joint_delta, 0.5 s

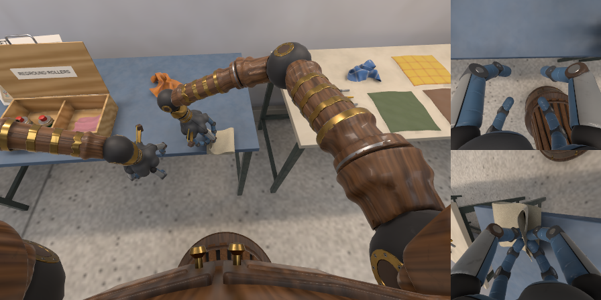R joints -1 85 -117 78 86 -90 38, 626 31 35, 0 -47 -88, 72 62 -33, 14, tips 0 -18 176, 14 1 174, 0 16 175, -14 -2 175. L joints 59 96 -132 138 -143 59 52, 501 276 60, 34 0 -94, 66 -72 23, 90, tips 0 55 179, 55 0 179, 0 -55 179, -54 0 179. Torso joints 363. Base. Camera 105 -1 792, 51 -4 -86, -7 -100 0

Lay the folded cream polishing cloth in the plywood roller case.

R492500505491503495498527t500488503i516499505m500514504r485502505 Lt500500500i501500500m500500500r500500500
